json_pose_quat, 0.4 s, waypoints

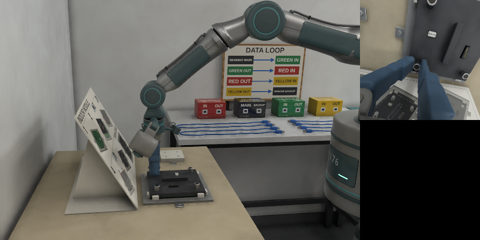R 722 -124 37, -1 0 -100, 10 100 0, 15. Base. Camera 822 932 498, -16 -95 -27, -99 16 2
{"arm": {"position": [0.722, -0.124, 0.037], "rotation": [0.003, -0.049, -0.999, -0.001], "gripper": 0.015}, "base": [0.000, 0.000, 0.000]}

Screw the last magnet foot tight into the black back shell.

{"arm": {"position": [0.725, -0.126, 0.038], "rotation": [0.002, -0.292, -0.957, -0.002], "gripper": 0.030}}
